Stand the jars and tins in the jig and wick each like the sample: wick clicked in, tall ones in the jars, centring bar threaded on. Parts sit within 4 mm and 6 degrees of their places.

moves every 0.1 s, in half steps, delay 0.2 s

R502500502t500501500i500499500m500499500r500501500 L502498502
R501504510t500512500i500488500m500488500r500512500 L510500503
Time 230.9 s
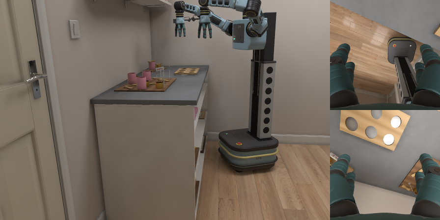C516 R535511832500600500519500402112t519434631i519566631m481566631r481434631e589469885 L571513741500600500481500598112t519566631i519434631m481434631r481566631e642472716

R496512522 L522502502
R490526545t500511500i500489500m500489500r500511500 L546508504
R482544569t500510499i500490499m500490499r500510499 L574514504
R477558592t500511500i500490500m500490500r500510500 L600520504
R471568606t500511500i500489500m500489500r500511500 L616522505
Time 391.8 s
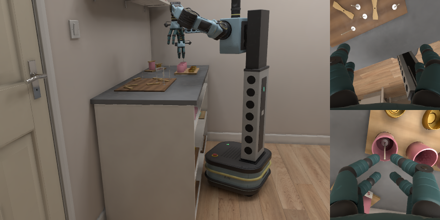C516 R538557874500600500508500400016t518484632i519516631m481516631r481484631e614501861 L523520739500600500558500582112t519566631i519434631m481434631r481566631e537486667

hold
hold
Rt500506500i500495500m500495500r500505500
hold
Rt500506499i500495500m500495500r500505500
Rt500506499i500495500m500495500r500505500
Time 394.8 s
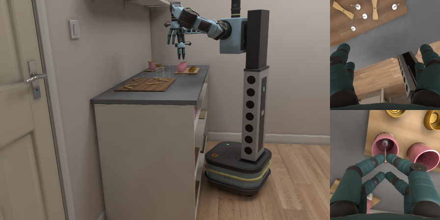C516 R538559874500600500508500400001t518493632i519510632m481508631r481493631e614502861 L523520739500600500558500582112t519566631i519434631m481434631r481566631e537486667

Rt500495500i500503499
Rt500499500
Rm500501500
R502496498m500501500
R502488498
R502476498
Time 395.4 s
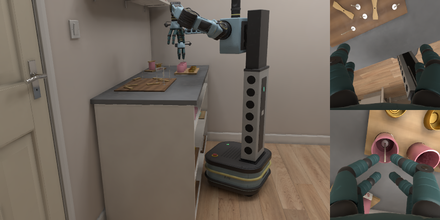C516 R538559874500600500508500400017t518483631i519516631m481515631r481485631e614502861 L523520739500600500558500582112t519566631i519434631m481434631r481566631e537486667

R504456498
R502440496
R501436486
R496446472
R490464443
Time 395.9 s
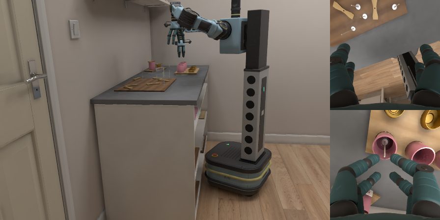C516 R538555874500600500508500400017t518484631i519516631m481516631r481484631e614499861 L523520739500600500558500582112t519566631i519434631m481434631r481566631e537486667

R482482418
R478492396
R475498384
R475498382
R477500388
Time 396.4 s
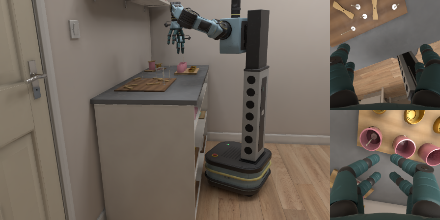C516 R535546862500600500508500400017t518484631i519516631m481516631r481484631e612496859 L523520739500600500558500582112t519566631i519434631m481434631r481566631e537486667

R483500412
R489500437
R497500466
hold
R502498496
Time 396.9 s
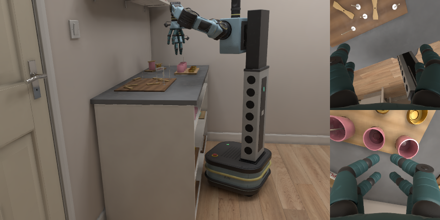C516 R531546842500600501508501400017t518484631i519516631m481516631r481484631e607496854 L523520739500600500558500582112t519566631i519434631m481434631r481566631e537486667

hold
hold
hold
B499504507
B496511519
B492519533
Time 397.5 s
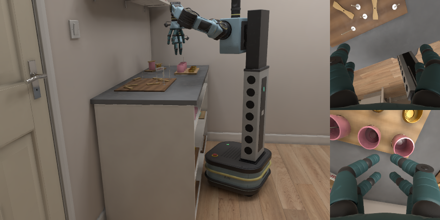C516 R530546839500600500508500400017t518484631i519516631m481516631r481484631e606496853 L523520739500600500558500582112t519566631i519434631m481434631r481566631e537486667

B489527545
B487534556
B484539566
B482542573
B481544577
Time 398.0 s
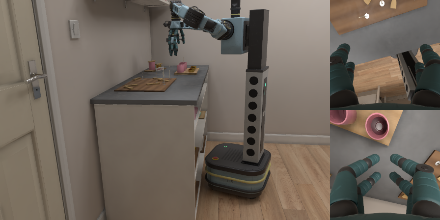C516 R520546819500600500518500402017t518484631i519516631m481516631r481484631e591496837 L523520719500600500549500587112t519566631i519434631m481434631r481566631e546486644

B481546579
B480546579
B481544575
B483540569
B486535561
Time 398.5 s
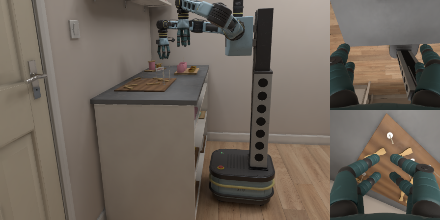C516 R501546761500600500544500410017t518484631i519516631m481516631r481484631e564496797 L531520665500600500524500597112t519566631i519434631m481434631r481566631e574486599

B488529551
B491522539
B494515525
B497507512
hold
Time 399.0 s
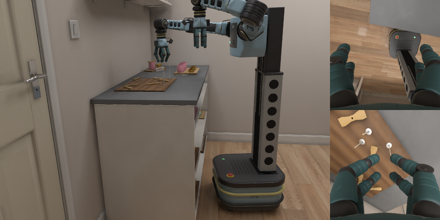C516 R498546708500600500563500423017t518484631i519516631m481516631r481484631e553496763 L550520621500600500501500600112t519566631i519434631m481434631r481566631e602486571

hold
hold
hold
hold
R498510502
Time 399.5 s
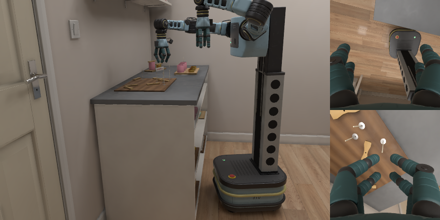C516 R499547704500600500565500424017t518484631i519516631m481516631r481484631e552496759 L552520619500600500499500600112t519566631i519434631m481434631r481566631e606486569

R492524505
R490550505
R492566501
R498568500
R500552502
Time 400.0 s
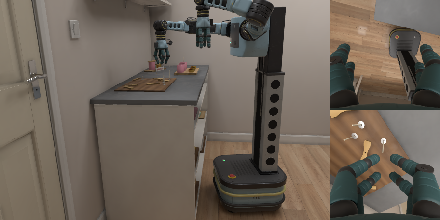C516 R498549704500600500565500424017t518484631i519516631m481516631r481484631e552497758 L552520618500600500499500600112t519566631i519434631m481434631r481566631e606486568

R502532502
hold
hold
R504500502
hold
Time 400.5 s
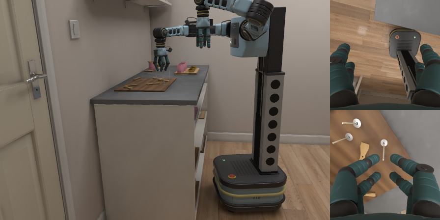C516 R497560704500600500565500424017t518484631i519516631m481516631r481484631e551502758 L552520618500600500499500600112t519566631i519434631m481434631r481566631e606486568

hold
hold
R502498504
R499498508
hold
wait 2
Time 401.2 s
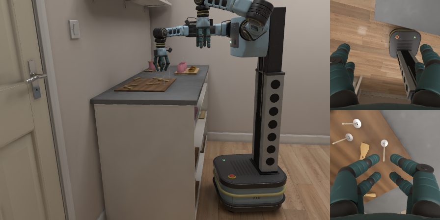C516 R497560704500600500565500424017t518484631i519516631m481516631r481484631e551502758 L552520618500600500499500600112t519566631i519434631m481434631r481566631e606486568

hold
Rt500505500i500496500m500495500r500505500
hold
Ri500496500m500495500r500505500
Rt500505500i500496500m500495500r500505500
Rt500505500i500496500m500495500r500505500
Rt500505500i500496500m500495500r500505500
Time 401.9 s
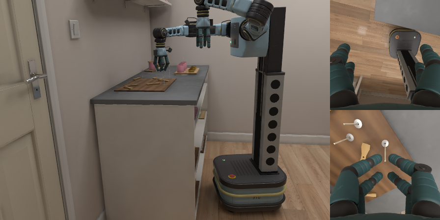C516 R497560705500600500565500424009t518488631i519513631m481512631r481489631e552502758 L552520618500600500499500600112t519566631i519434631m481434631r481566631e606486568

Rt500505500i500496500m500495500r500505500
Rt500502500i500498500
Rt500500499i500499499m500499499r500502499
hold
R504492502
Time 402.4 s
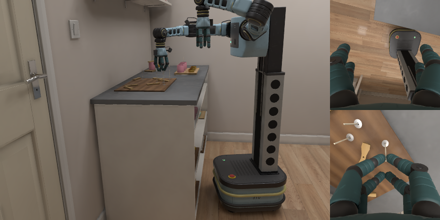C516 R497560705500600500565500424000t518494631i519510631m481507632r481493632e552502758 L552520618500600500499500600112t519566631i519434631m481434631r481566631e606486568

R504478502t500501500i500498500m500498499
R504450502
R502418502
R502390504
R503374508
